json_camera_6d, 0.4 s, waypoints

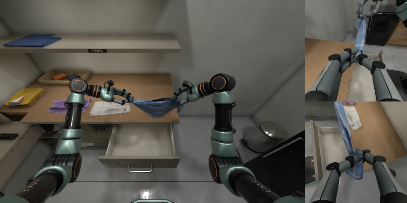R 123 -14 613, -60 23 77, 24 -86 45, 1, tips 0 0 142, 12 6 148, -12 31 146. L -121 -14 614, 87 20 45, 15 76 -64, 0, tips 0 4 146, 12 -2 147, -12 -2 147. Base. Head 0 45. Camera 1490, 0 -70 -71
{"right": {"position": [0.123, -0.014, 0.613], "rotation": [-0.764, -0.453, -0.459, 0.240, -0.860, 0.449], "gripper": 0.001, "thumb": [0.000, 0.000, 0.142], "index": [0.012, 0.006, 0.148], "middle": [-0.012, 0.031, 0.146]}, "left": {"position": [-0.121, -0.014, 0.614], "rotation": [0.469, -0.623, -0.626, 0.155, 0.756, -0.636], "gripper": 0.000, "thumb": [0.000, 0.004, 0.146], "index": [0.012, -0.002, 0.147], "middle": [-0.012, -0.002, 0.147]}, "base": [0.000, 0.000, 0.000], "head": [0.002, 0.787]}

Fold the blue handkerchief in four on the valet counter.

{"right": {"position": [0.122, -0.012, 0.624], "rotation": [-0.681, -0.512, -0.524, 0.281, -0.843, 0.458], "gripper": 0.000, "thumb": [0.000, 0.017, 0.130], "index": [0.012, -0.018, 0.136], "middle": [-0.012, 0.031, 0.146]}, "left": {"position": [-0.115, -0.029, 0.598], "rotation": [0.470, -0.622, -0.626, 0.154, 0.756, -0.636], "gripper": 0.000, "thumb": [0.000, -0.024, 0.129], "index": [0.012, 0.017, 0.136], "middle": [-0.012, 0.019, 0.135]}, "base": [0.000, 0.000, 0.000], "head": [0.002, 0.804]}
